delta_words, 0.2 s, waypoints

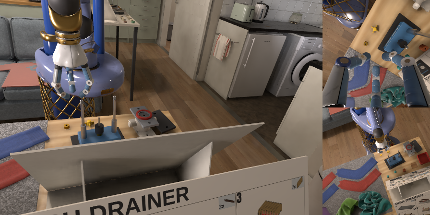R -221 331 585, 1 100 0, 45 0 -89, 30, tips 0 -23 147, 20 11 146, -20 11 146. Base. Camera 1285, 6 52 85, 99 -12 0

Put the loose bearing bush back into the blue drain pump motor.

R left 28 down 47 away 14 tipaway 0 close 1t500500500i500500500m500500500 B500500500
